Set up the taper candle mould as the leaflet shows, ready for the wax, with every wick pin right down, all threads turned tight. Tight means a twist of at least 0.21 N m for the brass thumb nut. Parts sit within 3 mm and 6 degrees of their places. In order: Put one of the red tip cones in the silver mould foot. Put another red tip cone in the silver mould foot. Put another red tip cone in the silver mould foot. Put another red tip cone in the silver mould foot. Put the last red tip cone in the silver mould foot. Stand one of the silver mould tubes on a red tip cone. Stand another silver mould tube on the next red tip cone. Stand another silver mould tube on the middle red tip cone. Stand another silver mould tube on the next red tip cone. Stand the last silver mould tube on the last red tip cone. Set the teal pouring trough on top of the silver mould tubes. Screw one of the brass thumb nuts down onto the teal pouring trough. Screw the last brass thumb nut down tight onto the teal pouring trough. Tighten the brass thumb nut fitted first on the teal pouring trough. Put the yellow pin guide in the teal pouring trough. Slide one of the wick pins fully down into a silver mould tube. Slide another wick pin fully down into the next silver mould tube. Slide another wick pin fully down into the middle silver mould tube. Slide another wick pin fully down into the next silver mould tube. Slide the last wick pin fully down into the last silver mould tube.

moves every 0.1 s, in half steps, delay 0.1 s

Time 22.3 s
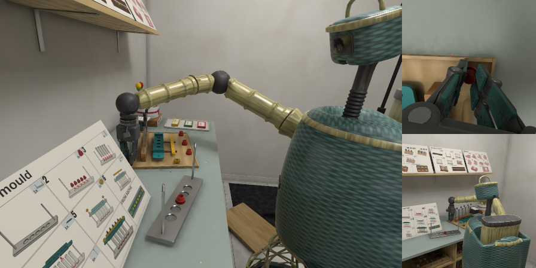C520 R433606457500600500400500509017e527530531

R500466500500500500493
R500456500
R500462500
R500476500
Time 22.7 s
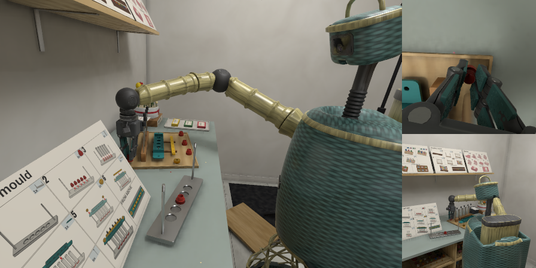C520 R434600457500600500400500508017e528527530

hold
hold
R499500499
hold
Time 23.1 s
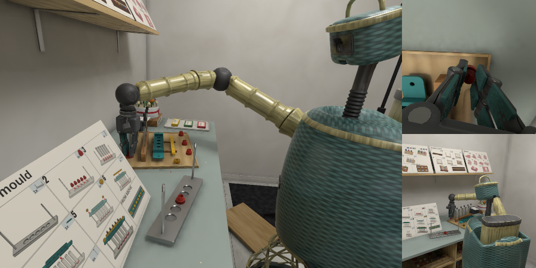C520 R433598457500600500400500509017e528526530

R506484494
R514458489500502500500
R532442473500504500500
R556444454500506500500
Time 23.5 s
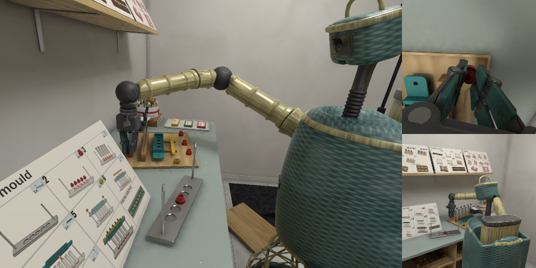C520 R435592455500600500400500510017e530522530

R573456440500508500500
R581468434500508500500
R584480434500508497500
R587490434500506497500
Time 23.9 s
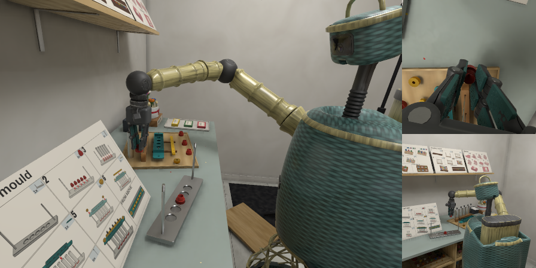C520 R451583443499600501401499515017e535513529

R587496434499506499500
R587500431499506499500
R585506430499506499500
R584510428e500484480
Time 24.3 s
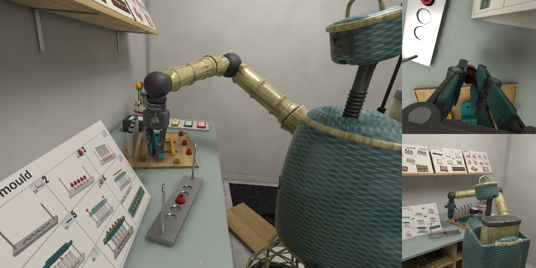C520 R470583428499600501402499520017e537506526

R584518431499504499500
R583528435499508499500
R573536442499508499500
R556544454
